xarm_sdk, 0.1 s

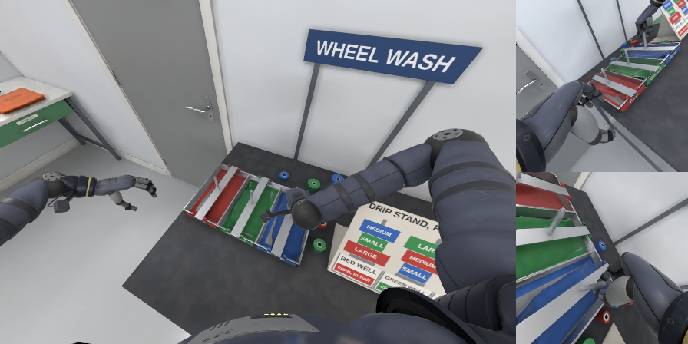R 422 -180 126, 4 -17 -99, 100 -7 6, 0, tips 16 35 124, 16 56 125, 7 45 63, -10 43 56, -22 41 51. L 504 343 166, -10 -34 -93, -50 83 -25, 60, tips 15 -9 124, 21 -84 125, 4 -84 125, -13 -84 122, -27 -86 109. Base. Head -8 50. Camera 127 -10 711, 64 -9 -77, -14 -99 0
right.set_servo_cartesian([421.6, -179.9, 125.7, 176.8, 9.3, 85.3])
right.set_gripper_position(2)
right.move_thumb(16.1, 35.5, 124.1)
right.move_index(16.0, 56.3, 125.4)
right.move_middle(6.5, 45.0, 62.7)
right.move_ring(-10.2, 42.8, 56.2)
right.move_little(-21.8, 41.4, 51.1)
left.set_servo_cartesian([503.8, 342.6, 166.4, -165.1, -14.9, -152.6])
left.set_gripper_position(532)
left.move_thumb(14.6, -9.0, 124.0)
left.move_index(21.3, -84.2, 125.0)
left.move_middle(4.3, -84.0, 125.2)
left.move_ring(-12.7, -84.5, 121.7)
left.move_little(-27.1, -86.4, 108.7)
base.move(0.0, 0.0, 0.0)
head.move(-7.9, 50.0)

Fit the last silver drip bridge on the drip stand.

right.set_servo_cartesian([421.8, -179.8, 121.6, 176.7, 9.3, 85.3])
right.set_gripper_position(0)
right.move_thumb(15.1, 47.5, 120.1)
right.move_index(17.7, 43.9, 120.7)
right.move_middle(6.5, 45.0, 62.6)
right.move_ring(-10.6, 42.3, 55.7)
right.move_little(-21.4, 41.4, 51.1)
left.set_servo_cartesian([503.7, 342.5, 166.5, -165.1, -14.9, -152.6])
left.set_gripper_position(528)
left.move_thumb(14.6, -9.1, 124.0)
left.move_index(21.3, -84.3, 124.9)
left.move_middle(4.4, -84.1, 125.2)
left.move_ring(-12.6, -83.8, 121.7)
left.move_little(-27.1, -85.6, 109.3)
base.move(0.2, 0.0, 0.0)
